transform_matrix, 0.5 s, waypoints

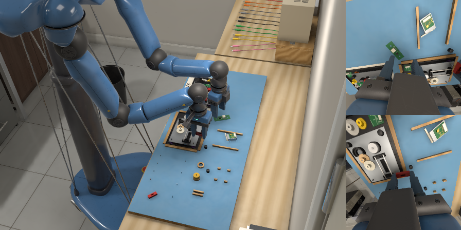R 471 -71 93, 0 0 -100, 100 -10 0, 35. L 513 86 88, -1 0 -100, -34 -94 1, 48. Base. Camera 821 -1246 1400, -26 67 -70, 95 30 -7
right matrix: 0.095 0.995 0.004 0.471 0.995 -0.095 -0.003 -0.071 -0.003 0.004 -1.000 0.093; gripper: 0.035
left matrix: 0.939 -0.344 -0.007 0.513 -0.344 -0.939 -0.005 0.086 -0.005 0.007 -1.000 0.088; gripper: 0.048
base: 0.000 0.000 0.000

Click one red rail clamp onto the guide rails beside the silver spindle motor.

right matrix: 0.001 1.000 -0.003 0.417 1.000 -0.001 -0.002 -0.018 -0.002 -0.003 -1.000 0.076; gripper: 0.001
left matrix: 1.000 0.001 -0.002 0.571 0.001 -1.000 -0.006 0.132 -0.002 0.006 -1.000 0.088
base: 0.000 0.000 0.001
